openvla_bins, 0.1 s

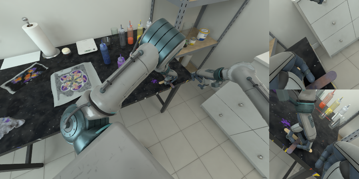R 366 -35 619, 3 55 83, -42 -75 51, 14, tips 17 25 104, 17 71 105, 6 36 87, -8 31 78, -19 32 70. L 256 -46 753, 5 65 75, -91 34 -24, 1, tips 18 -30 104, 18 -61 105, 7 -32 70, -9 -29 64, -18 -31 56. Camera 593, 0 -56 -83

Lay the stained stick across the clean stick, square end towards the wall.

128 128 128 128 128 128 38 128 128 128 128 128 128 128 128 128 128 128 128 128 128 128 128 128 127 128 128 128 30 128 128 128 128 128 128 128 127 132 128 128 128 129 128 133
